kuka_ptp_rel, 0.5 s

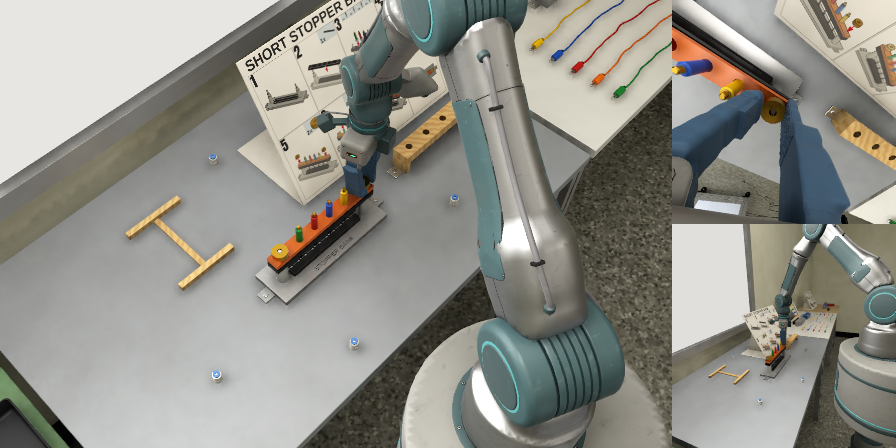R joints 19 41 110 0 28 138, 519 -165 101, 1 0 -100, 39 -92 0, 25. Torso joints 276. Camera -98 416 1187, 43 -36 -82, -64 -77 0

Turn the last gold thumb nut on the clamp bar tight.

PTP_REL {A1 0.26, A2 -0.31, A3 0.78, A4 0.00, A5 -0.69, A6 14.65}
GRIP(14.9)
